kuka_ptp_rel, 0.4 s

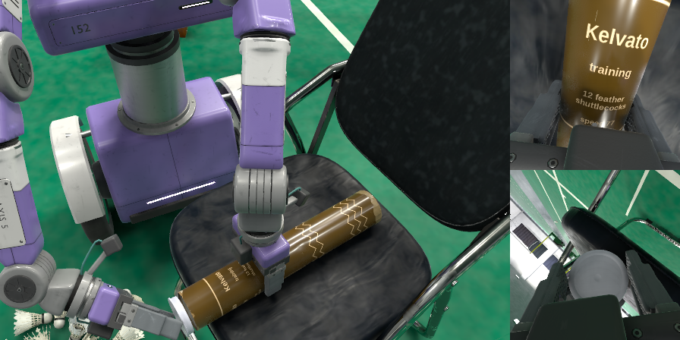R joints 22 105 -16 35 -98 -57 156, 595 -124 438, 45 76 -46, -60 -12 -79, 67. L joints -3 98 0 42 -29 45 -55, 561 49 438, 0 0 -100, -98 -18 0, 68. Torso joints 43. Camera 933 -110 1161, -61 25 -75, 38 93 0

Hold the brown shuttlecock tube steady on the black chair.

R: PTP_REL {A1 -0.98, A2 -1.23, A3 1.03, A4 3.68, A5 1.12, A6 1.25, A7 -2.51}
R: GRIP(57.4)
L: GRIP(58.4)
